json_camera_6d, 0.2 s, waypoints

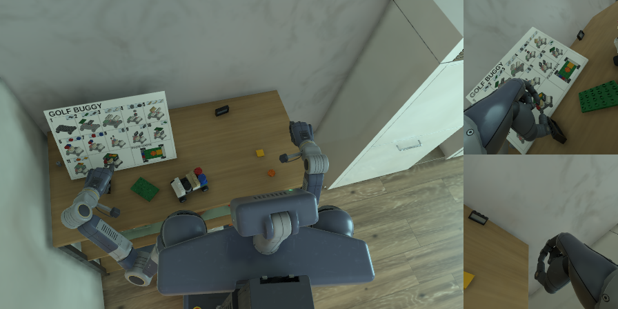R 240 -87 1339, -10 -4 99, -10 -99 -5, 0, tips 17 40 106, 20 51 108, 7 44 67, -10 42 60, -22 40 55. L -449 91 1234, -10 6 99, -25 96 -8, 16, tips 17 -25 107, 17 -69 108, 7 -44 74, -10 -40 66, -21 -39 60. Base. Camera 1268, 9 -47 -88
{"right": {"position": [0.240, -0.087, 1.339], "rotation": [-0.990, 0.101, -0.099, -0.097, -0.994, -0.048], "gripper": 0.000, "thumb": [0.017, 0.040, 0.106], "index": [0.020, 0.051, 0.108], "middle": [0.007, 0.044, 0.067], "ring": [-0.010, 0.042, 0.060], "little": [-0.022, 0.040, 0.055]}, "left": {"position": [-0.449, 0.091, 1.234], "rotation": [0.963, 0.257, 0.079, -0.251, 0.964, -0.084], "gripper": 0.016, "thumb": [0.017, -0.025, 0.107], "index": [0.017, -0.069, 0.108], "middle": [0.007, -0.044, 0.074], "ring": [-0.010, -0.040, 0.066], "little": [-0.021, -0.039, 0.060]}, "base": [0.000, 0.000, 0.000]}

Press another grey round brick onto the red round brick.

{"right": {"position": [0.240, -0.086, 1.339], "rotation": [-0.990, 0.101, -0.099, -0.097, -0.994, -0.048], "gripper": 0.000, "thumb": [0.018, 0.042, 0.106], "index": [0.019, 0.050, 0.107], "middle": [0.007, 0.044, 0.067], "ring": [-0.010, 0.042, 0.060], "little": [-0.021, 0.040, 0.054]}, "left": {"position": [-0.509, 0.106, 1.238], "rotation": [0.995, 0.018, 0.102, 0.004, 0.977, -0.215], "gripper": 0.016, "thumb": [0.016, -0.025, 0.107], "index": [0.017, -0.069, 0.108], "middle": [0.007, -0.044, 0.074], "ring": [-0.010, -0.040, 0.066], "little": [-0.021, -0.039, 0.059]}, "base": [0.000, 0.000, 0.000]}
